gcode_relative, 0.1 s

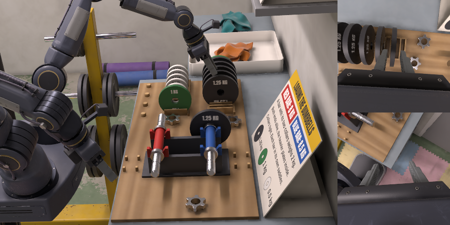R 327 -318 1072, 36 25 -90, 57 -82 0, 69. L 605 368 1008, 44 0 -90, 1 -100 0, 29. Base. Camera 607 -1432 1853, -8 87 -49, 100 6 -7

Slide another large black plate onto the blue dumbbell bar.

T2 G91 G1 X1.6 Y0.1 Z-3.8
